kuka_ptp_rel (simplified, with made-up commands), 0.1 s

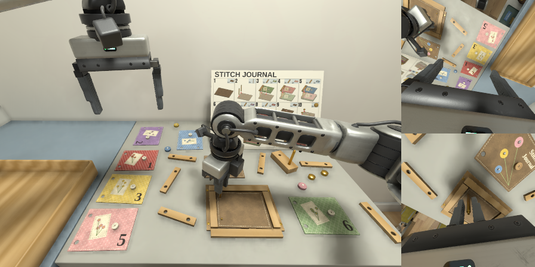R joints 74 36 -79 107 -102 96 27, 415 -120 64, 1 -1 -100, 67 -74 1, 18. L joints 114 20 -89 78 -70 103 -119, 464 74 296, 0 0 -100, 0 100 0, 110. Torso joints 343. Base. Head -10 36. Camera 126 -15 452, 80 -14 -58, -17 -99 0

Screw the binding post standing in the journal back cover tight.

R: PTP_REL {A1 0.43, A2 0.09, A3 -0.71, A4 0.06, A5 0.17, A6 -0.58, A7 -11.76}
